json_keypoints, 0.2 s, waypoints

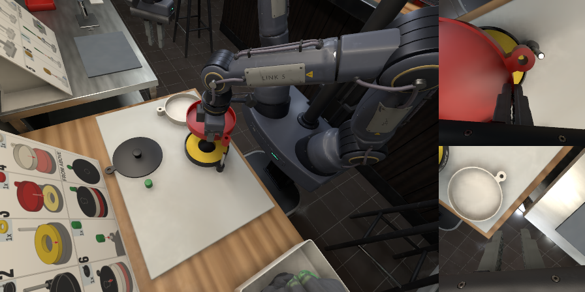R 448 -358 255, 0 0 -100, 72 -69 0, 22. L 419 -32 142, -1 0 -100, 48 88 0, 2. Base. Camera 641 274 631, -38 -44 -81, -86 49 13
{"right": {"points": [448.2, -357.9, 375.2, 432.8, -343.3, 255.3, 463.3, -372.4, 255.2]}, "left": {"points": [419.4, -32.1, 261.7, 423.9, -22.3, 141.6, 413.4, -41.8, 141.7]}, "base": [0.0, 0.0, 0.000]}

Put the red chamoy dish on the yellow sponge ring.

{"right": {"points": [447.9, -357.9, 375.3, 432.6, -343.3, 255.4, 463.0, -372.5, 255.3]}, "left": {"points": [429.2, -17.4, 260.0, 433.0, -8.4, 140.0, 423.7, -26.1, 140.0]}, "base": [0.3, -0.1, -0.001]}
